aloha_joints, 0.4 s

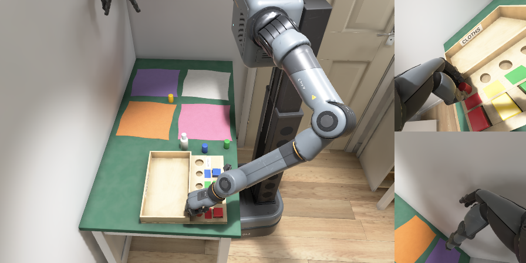R joints 62 67 -31 108 -114 91 -134, 553 -159 527, 0 0 -100, 100 0 0, 96, tips 17 -13 122, 29 106 123, 6 107 125, -18 107 121. L joints -36 67 -23 100 3 -8 55, 317 453 56, -2 1 -100, -100 10 2, 20, tips 16 -26 124, 25 -64 126, 6 -60 124, -13 -41 60. Torso joints 848. Base. Camera 378 1017 1051, -7 -69 -72, -100 10 0
[-0.625, 1.176, -0.399, 1.752, 0.055, -0.132, 0.955, 0.20, 0.016, -0.026, 0.124, 0.025, -0.064, 0.126, 0.006, -0.060, 0.124, -0.013, -0.041, 0.060, 1.075, 1.174, -0.545, 1.883, -1.987, 1.592, -2.347, 1.00, 0.017, -0.013, 0.122, 0.029, 0.106, 0.123, 0.006, 0.107, 0.125, -0.018, 0.107, 0.121, 0.848, 0.000, 0.000, 0.000]

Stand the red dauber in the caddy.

[-0.629, 1.180, -0.396, 1.757, 0.056, -0.134, 0.957, 0.30, 0.016, -0.021, 0.124, 0.026, -0.071, 0.125, 0.006, -0.067, 0.124, -0.013, -0.041, 0.061, 1.075, 1.174, -0.545, 1.882, -1.987, 1.592, -2.347, 1.00, 0.017, -0.013, 0.122, 0.029, 0.106, 0.124, 0.006, 0.107, 0.125, -0.018, 0.107, 0.121, 0.848, 0.000, 0.000, 0.000]
